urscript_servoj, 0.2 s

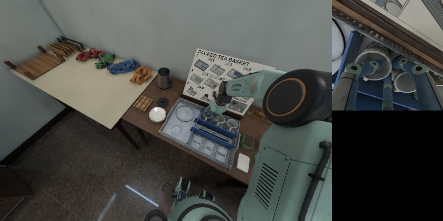R joints -16 38 93 -6 42 110, 498 147 55, -1 -3 -100, 1 -100 3, 21, tips 0 -19 146, 16 10 147, -16 9 147. Torso joints 263. Base. Head 28 58. Camera 34 243 698, 47 25 -85, 48 -88 0
servoj([-0.2862, 0.6564, 1.6226, -0.0982, 0.7384, 1.9215])
rq_move(217)
set_thumb([0.000, -0.019, 0.146])
set_index([0.016, 0.010, 0.147])
set_middle([-0.016, 0.009, 0.147])
set_torso([0.263])
set_base([0.000, 0.000, 0.0000])
set_head([0.4952, 1.0071])

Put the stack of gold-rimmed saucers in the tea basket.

servoj([-0.2898, 0.6201, 1.6228, -0.0955, 0.7745, 1.9204])
rq_move(148)
set_thumb([0.000, -0.043, 0.146])
set_index([0.037, 0.022, 0.146])
set_middle([-0.036, 0.021, 0.147])
